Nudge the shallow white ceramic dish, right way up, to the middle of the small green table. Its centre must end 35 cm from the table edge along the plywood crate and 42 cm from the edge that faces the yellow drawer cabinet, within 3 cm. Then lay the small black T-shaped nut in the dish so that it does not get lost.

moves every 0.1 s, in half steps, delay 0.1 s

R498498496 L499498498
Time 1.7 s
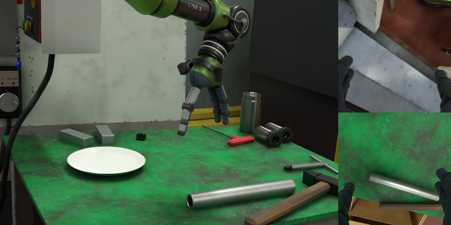C514 R524573523500600500566500575126t500425646i512574647m488574647e474488483 L327574640500600500434500425126t500575645i512426647m488426647e338498569

R498498496500496500500 L492498497500498500500
R498498496501488497500 L480498494500496500500
R497498499500478496500 L464498493502492499500
R494500501501468493500 L449498490502488499500
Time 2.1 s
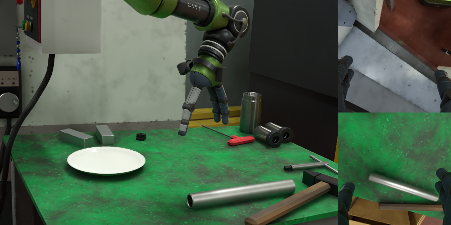C514 R524573523501600500563500578126t500425646i512574647m488574647e473488483 L325574640500600500435500424126t500575645i512426647m488426647e337498569

R492498502499460494500 L447498489500488500500
R488496503498456492500 L451498490500488500500
R486492504498452492500 L467498491
R484490503496452491500
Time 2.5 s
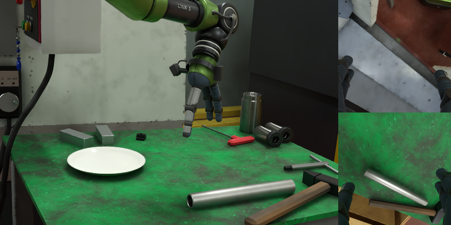C514 R523573524504600500545498589126t500425646i512574647m488574647e469492482 L317574639500600500440500420126t500575645i512426647m488426647e334498569

R479488503496452491500 L494496496
R478486504494452492500
R474484505494452492500
R470482507494452492500
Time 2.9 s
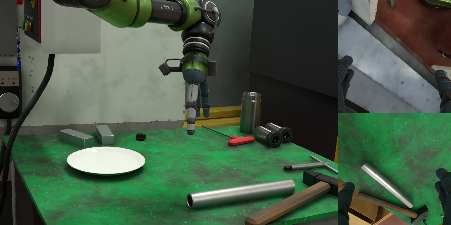C514 R520571525509600500519499598126t500425646i512574647m488574647e461498480 L316574639500600500441500419126t500575645i512426647m488426647e333498569

R466478507496452491500
R463476506496452491500
R461474507494454492500
R458472509494454492500
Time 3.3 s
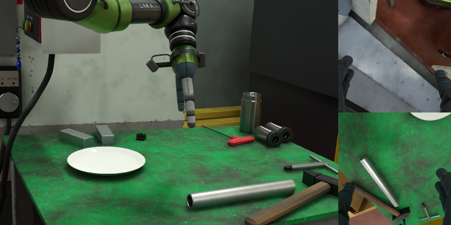C514 R514568527514599500492501600126t500425646i512574647m488574647e453503477 L316574639500600500441500419126t500575645i512426647m488426647e333498569

R456470509494454492500
R451468509496452491500
R449468508496452491500
R447466509497452493500
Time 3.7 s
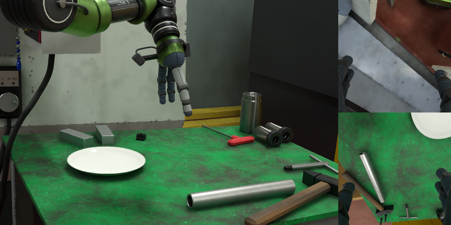C514 R507563529518598501466505594126t500425646i512574647m488574647e444508473 L316574639500600500441500419126t500575645i512426647m488426647e333498569

R447464509497452493500
R444464508497452493500
R442462509498452492500
R442462509499452494500
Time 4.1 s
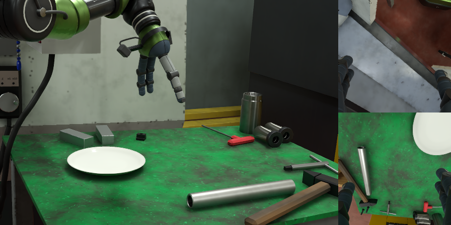C514 R499558531522597505443509582126t500425646i512574647m488574647e437512467 L316574639500600500441500419126t500575645i512426647m488426647e333498569

R442462509497452495500
R442462509497452495500
R442462509497452495500
R444462508497452495500
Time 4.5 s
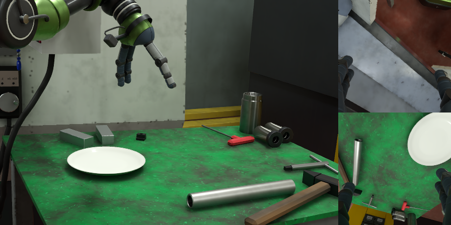C514 R489552533523597510423512563126t500425646i512574647m488574647e430515461 L316574639500600500441500419126t500575645i512426647m488426647e333498569

R444464508497450495500
R444464508497450493500
R445464510497452493500
R447464509497452493500
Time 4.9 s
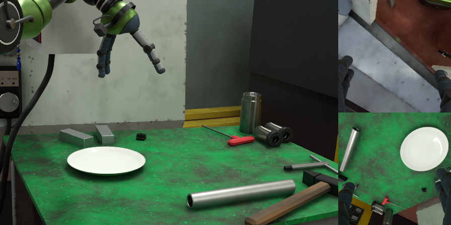C514 R480546535523596514410516539126t500425646i512574647m488574647e426516454 L316574639500600500441500419126t500575645i512426647m488426647e333498569

R449464508497452493500
R449466508497452493500
R451466507497454493500
R453468508497456493500
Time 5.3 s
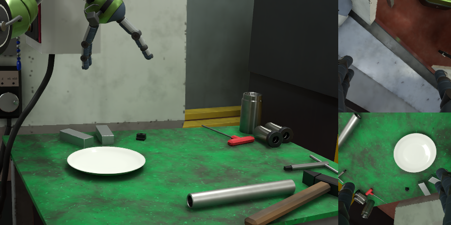C514 R472540537523596518403521514126t500425646i512574647m488574647e423517449 L316574639500600500441500419126t500575645i512426647m488426647e333498569

R459472508498460492500
R469478505499468494500
R479484503500480496500
R488492499499490498500
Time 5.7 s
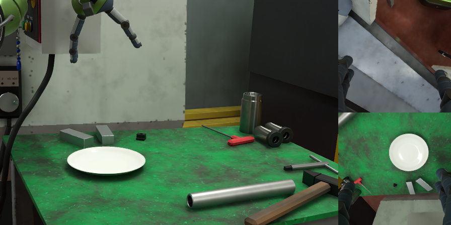C514 R465536538523595522403525493126t500425646i512574647m488574647e422518445 L316574639500600500441500419126t500575645i512426647m488426647e333498569

hold
hold
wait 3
R500498496 L499496494
hold
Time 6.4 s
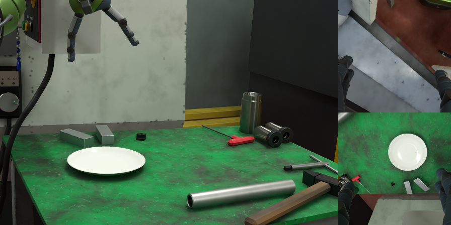C514 R464535539523595522404526490126t500425646i512574647m488574647e422518444 L316574639500600500441500419126t500575645i512426647m488426647e333498569

hold
hold
hold
R500502496 L501500497
R500510496e500510500 L501508497e501508502
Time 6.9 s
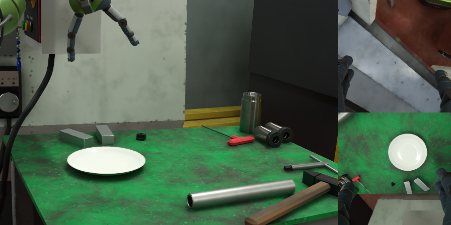C514 R464535538523595522404525490126t500425646i512574647m488574647e422518444 L316573638500600500441500419126t500575645i512426647m488426647e333498568

R500522496e500522500 L501520497e501520502
R500534496e501538502 L500532496e501536502
R501546497e501548502 L500544496e501546502
R501558497e500554500 L501556497e500550504
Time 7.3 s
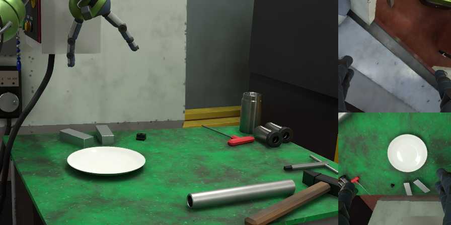C514 R464539538523595522404525490126t500425646i512574647m488574647e422520444 L316577638500600500441500419126t500575645i512426647m488426647e333501568

R501566497e499556498 L499566498e501550506
R501564497e499556498 L499562498e501552506
R501558497e500556500 L501558497e500552504
R499554498e501556502 L500554496e501554502
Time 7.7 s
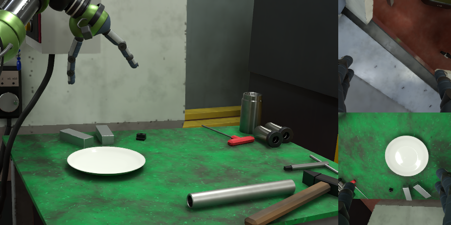C514 R464549538523595522404526490126t500425646i512574647m488574647e422529444 L316588638500600500441500419126t500575645i512426647m488426647e333509569

R498554496e500556500 L500554496e501554502
R498554496e501556502 L500552496e501554502
R500554496e500556500 L501552497e501554502
R501552497e501556502 L501550497e501554502
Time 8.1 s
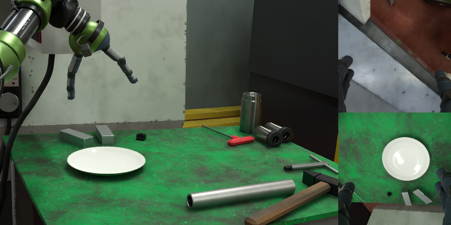C514 R464558538523595522404526490126t500425646i512574647m488574647e422538444 L316597638500600500441500419126t500575645i512426647m488426647e333518569

R501554497e501556502 L501552497e500554504
R501552497e501556502 L499552498e501554502
R501554497e501556502 L499552498e499554503
R501554497e501556502 L499552498e501554502
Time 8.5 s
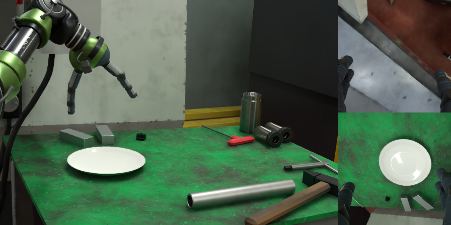C514 R464567538523595522404526490126t500425646i512574647m488574647e422547444 L316606638500600500441500419126t500575645i512426647m488426647e333527569

R499554498e501556502 L501552497e501554502
R499556498e501556502 L501554497e501554502
R499554498e501556502 L501552497e501554502
R501554497e500556500 L501554497e501554502
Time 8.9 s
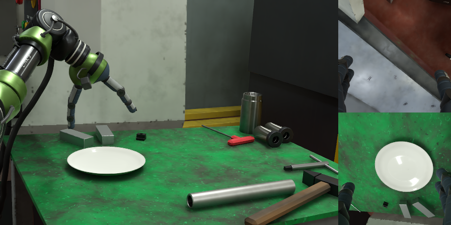C514 R464576538523595522404526490126t500425646i512574647m488574647e422556444 L316614638500600500441500419126t500575645i512426647m488426647e333536569

R501552497e501556502 L501552497e501554502
R500554496e500556500 L500554496e501554502
R500550496e501556502 L498548496e500554500
R499542498e501554506 L499540498e499556498
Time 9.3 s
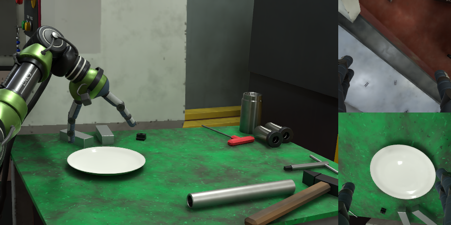C514 R464585538523595522404526490126t500425646i512574647m488574647e422565444 L316623638500600500441500419126t500575645i512426647m488426647e333545569

R499530498e501542506 L499528498e500544500
hold
hold
hold
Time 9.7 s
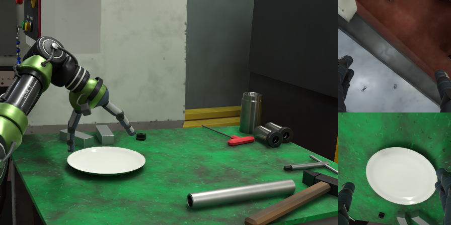C514 R464590538523595522404526490126t500425646i512574647m488574647e422572444 L316628638500600500441500419126t500575645i512426647m488426647e333553568

hold
R485510505501500497500
R468522512503500497500
R446536525504500494500
R434546533506502493500
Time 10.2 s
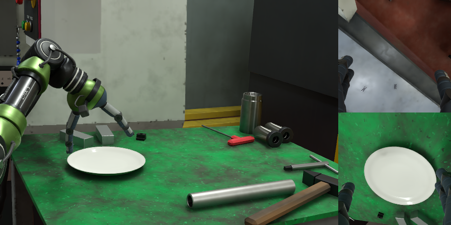C514 R462591539524595522404526490126t500425646i512574647m488574647e422573444 L316628638500600500441500419126t500575645i512426647m488426647e333553568

R441554545504502494500
R461554549
R490546544
R511532534
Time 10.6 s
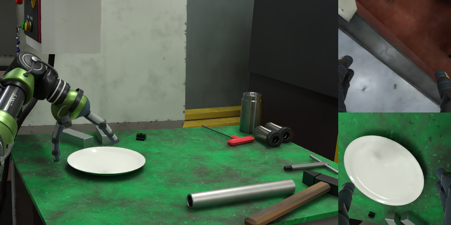C514 R453599546527593524405530492126t500425646i512574647m488574647e421572447 L315628638500600500441500419126t500575645i512426647m488426647e333553568

R525518521
R535506513
R543502507500500500500
R552500507498500501500
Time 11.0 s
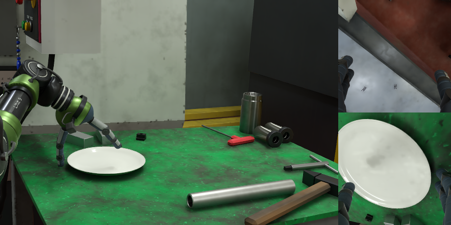C514 R456603551527593524405530492126t500425646i512574647m488574647e421572451 L316628638500600500441500419126t500575645i512426647m488426647e333553568

R568500508496500502500
R581500513496500502500
R593500514494500501500
R597500515494498501500
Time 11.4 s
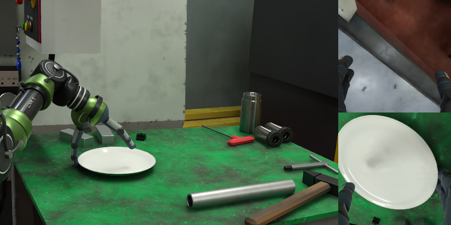C514 R466604553526594522405529491126t500425646i512574647m488574647e423572454 L315628638500600500441500419126t500575645i512426647m488426647e333553568

R599500514494498501500
R599500514494500501500
R601498513494500501500
R600498516
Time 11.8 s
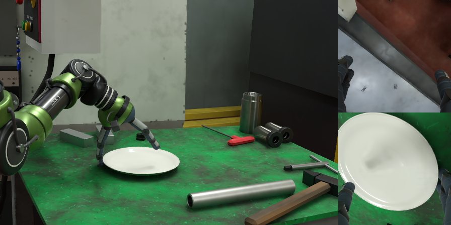C514 R481604555525595519405528489126t500425646i512574647m488574647e427570461 L316628638500600500441500419126t500575645i512426647m488426647e333553568

R602500515494500501500
R599500514
R596500513494500501500
R587498512
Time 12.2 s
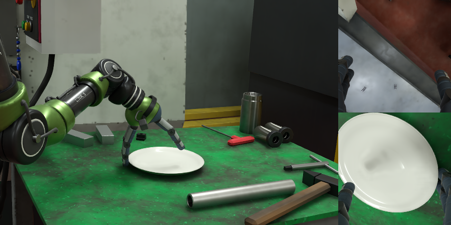C514 R498604558525596515404527488126t500425646i512574647m488574647e434567468 L316628638500600500441500419126t500575645i512426647m488426647e333553568

R563498508496500502500
R532496503
R497488497
R472476493
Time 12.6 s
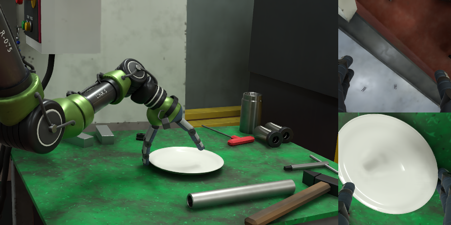C514 R509604560524596513404525488126t500425646i512574647m488574647e439564474 L316628638500600500441500419126t500575645i512426647m488426647e333553568

R465464492
R468460493
R480468494
hold
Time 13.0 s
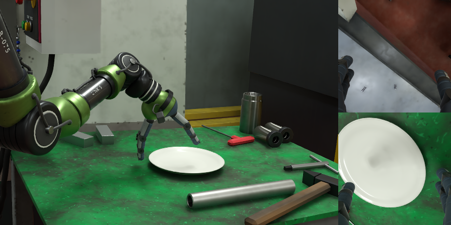C514 R505600560524596513404526488126t500425646i512574647m488574647e437565473 L315628638500600500441500419126t500575645i512426647m488426647e333553568

hold
hold
hold
R495498513503500503500t500508500i500492500m500491500
